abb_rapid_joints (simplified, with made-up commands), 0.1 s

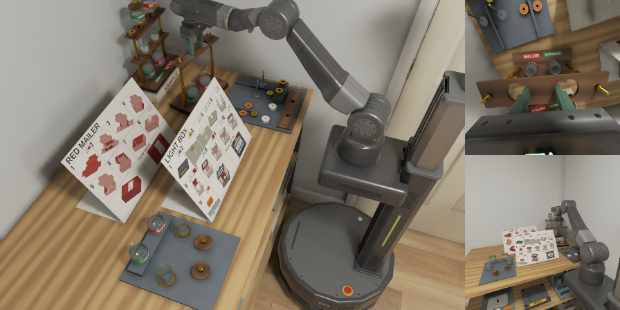R joints 8 60 29 0 91 5, 753 -166 248, 0 -1 -100, 22 98 -1, 47. Torso joints 534. Base. Camera 162 1042 1165, 22 -61 -76, -94 -34 0
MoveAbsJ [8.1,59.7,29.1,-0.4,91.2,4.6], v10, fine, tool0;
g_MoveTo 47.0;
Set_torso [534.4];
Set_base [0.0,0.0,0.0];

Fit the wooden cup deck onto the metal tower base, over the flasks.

MoveAbsJ [8.1,60.5,31.9,-0.4,87.7,4.7], v150, fine, tool0;
g_MoveTo 37.2;
